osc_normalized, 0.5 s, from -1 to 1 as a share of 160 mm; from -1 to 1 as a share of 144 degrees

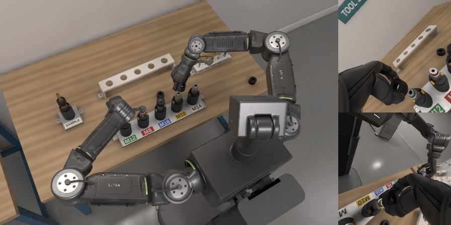R 461 -50 214, -1 0 -100, -41 91 0, 30, tips 12 16 104, 20 59 105, 5 59 105, -9 35 47, -18 35 43. L 471 229 214, 1 0 -100, -100 8 -1, 30, tips 13 -14 104, 20 -57 106, 5 -58 105, -9 -35 47, -18 -35 43. Base. Camera -79 367 1284, 38 -26 -89, -48 -87 5

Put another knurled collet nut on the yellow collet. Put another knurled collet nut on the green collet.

[0.000, 0.005, -0.043, -0.001, -0.001, 0.000, 0.61, 0.000, 0.000, 0.000, 0.000, 0.000, 0.000, 0.000, 0.000, 0.000, 0.000, 0.000, 0.000, 0.000, 0.000, 0.000, -0.005, -0.003, -0.045, 0.000, 0.000, 0.000, 0.61, 0.000, 0.000, 0.000, 0.000, 0.000, 0.000, 0.000, 0.000, 0.000, 0.000, 0.000, 0.000, 0.000, 0.000, 0.000, 0.000, 0.000, 0.000]
